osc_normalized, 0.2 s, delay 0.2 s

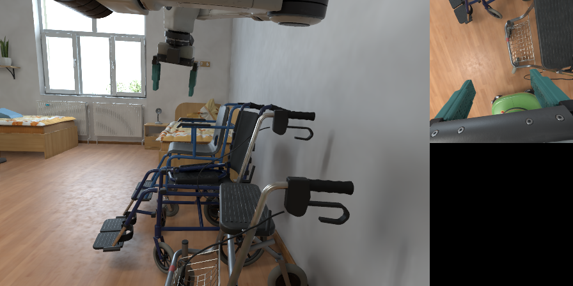R 603 -134 1002, 25 9 -96, -11 -99 -12, 94. Camera -155 -203 987, 98 -8 -19, -7 -100 4

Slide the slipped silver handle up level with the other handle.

[-0.077, -0.191, -0.066, 0.009, -0.054, -0.214, -1.00]
